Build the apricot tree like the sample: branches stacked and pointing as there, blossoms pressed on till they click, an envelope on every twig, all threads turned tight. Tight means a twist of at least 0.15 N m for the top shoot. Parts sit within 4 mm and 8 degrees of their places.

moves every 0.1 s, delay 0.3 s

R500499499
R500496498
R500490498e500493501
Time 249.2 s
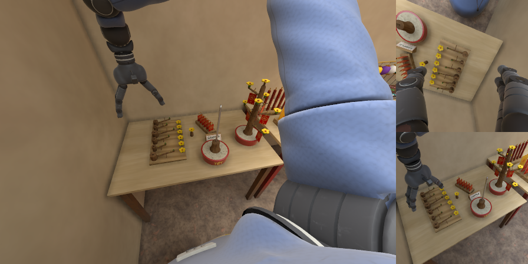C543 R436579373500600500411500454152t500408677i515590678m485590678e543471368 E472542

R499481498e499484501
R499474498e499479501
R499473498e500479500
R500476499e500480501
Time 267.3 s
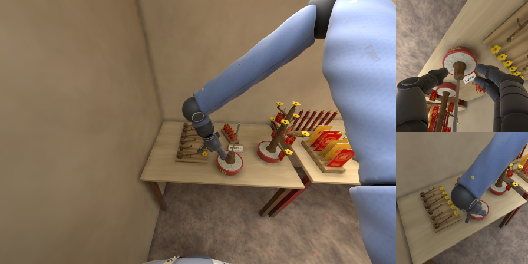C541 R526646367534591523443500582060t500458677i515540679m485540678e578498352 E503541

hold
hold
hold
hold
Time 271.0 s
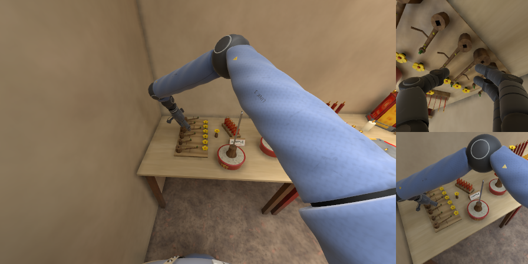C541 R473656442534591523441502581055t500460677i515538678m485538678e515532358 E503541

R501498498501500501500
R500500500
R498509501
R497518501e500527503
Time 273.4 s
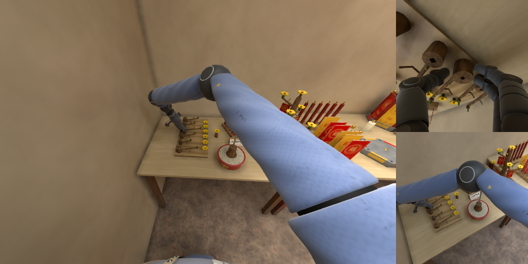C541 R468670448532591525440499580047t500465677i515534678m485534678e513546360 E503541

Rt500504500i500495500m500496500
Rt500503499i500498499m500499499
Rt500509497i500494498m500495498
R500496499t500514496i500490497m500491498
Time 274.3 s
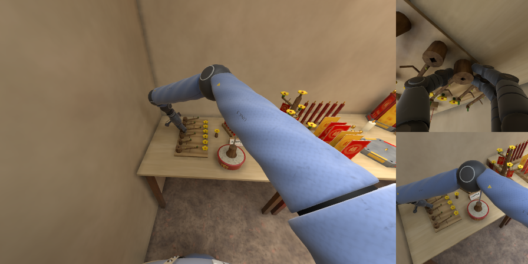C541 R468667448532591525439499579036t500471676i515530678m485529678e516541360 E503541

R535457474489473502500t500513496i500489497m500491497e564447500
R539457470488468503500e570448496
R539457469488467503500t500514496i500488497m500490498e571452490
R539458469489466503500e569456485
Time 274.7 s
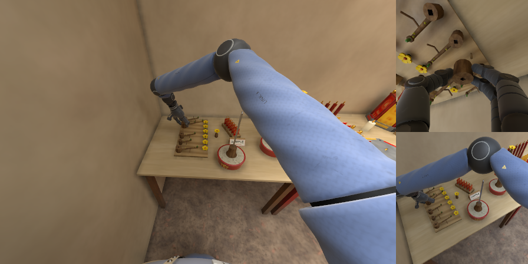C541 R476650442525594524422505563036t500471676i515530678m485528678e536519360 E503541

R539458468491466504500e568459481
R539458468492465504500e569462477
R538458468493465505500e566466473
R539458469494465505500e565469469
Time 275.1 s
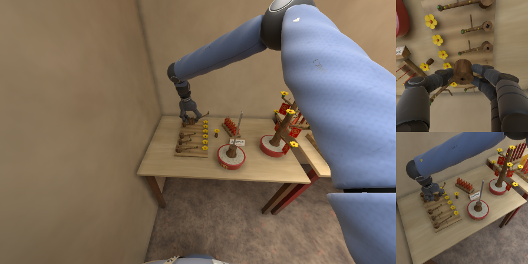C541 R492633429511598519402508518035t500471676i515530678m485528678e566498354 E503541

R540457469496464506500e564472465
R539458469497464506500e563475463
R539458468498464507500e561479460
R538458468500465507500e559482457
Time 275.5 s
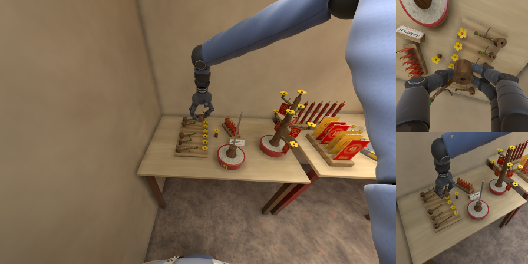C541 R508616416496599513405501468035t500471676i515530678m485528678e593483340 E503541

R538459469502466508500e557486455
R539458469503465508500
R539458469504465509500
R538460469505466509500
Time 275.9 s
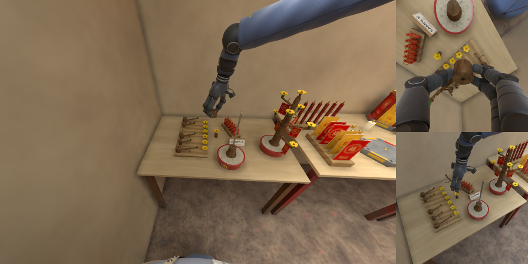C541 R523598402481598507434493425035t500471676i515530678m485528678e618474322 E503541

R536462470506468509500
R532469474506472508500e542510463
R525478479505478507500e537521477
R514488488503487504500e524519489
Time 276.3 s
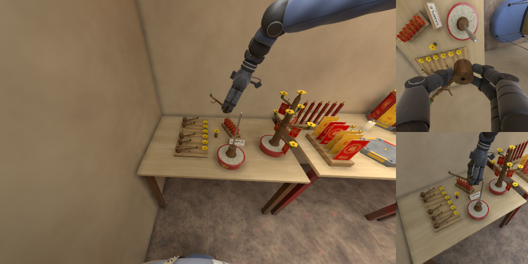C541 R539582389467594502479494402035t500471676i515530678m485528678e640472300 E503541

R505496496501495501500
hold
hold
R499498499499500500500
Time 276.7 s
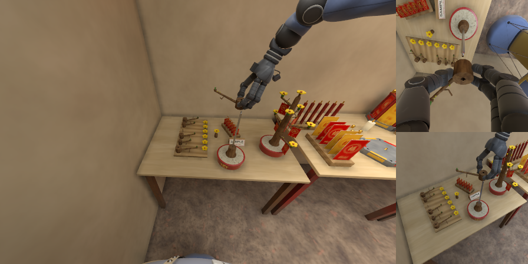C541 R548574382459591498505500400035t500471676i515530678m485528678e650478294 E503541

hold
R502501500e504507503
R507505501499499500500e508516507
R509508502498499500500e509520510
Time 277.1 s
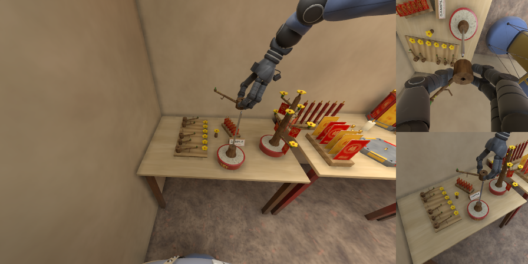C541 R548574382459591497506499400035t500471676i515530678m485528678e650477294 E503541

R506509501498500500500e508519509
R501509500e506516508
R499508499e506514506
R499506499e505511505
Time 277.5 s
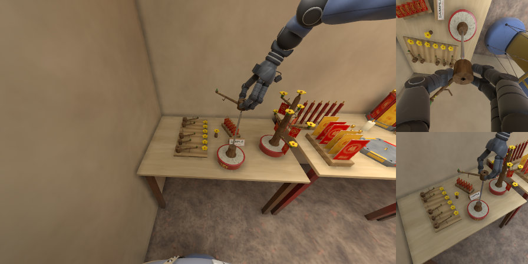C541 R551577383459591495507497400035t500471676i515530678m485528678e653484297 E503541

R499502499
hold
hold
hold
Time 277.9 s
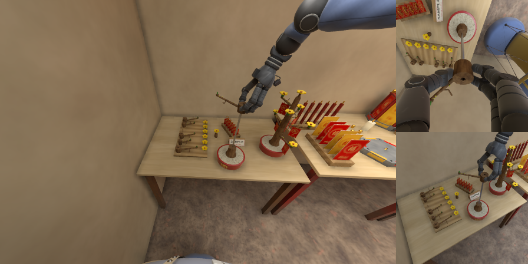C541 R551581383459591495506497400035t500471676i515530678m485528678e654488299 E503541

hold
R498498499
hold
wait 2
R499500499
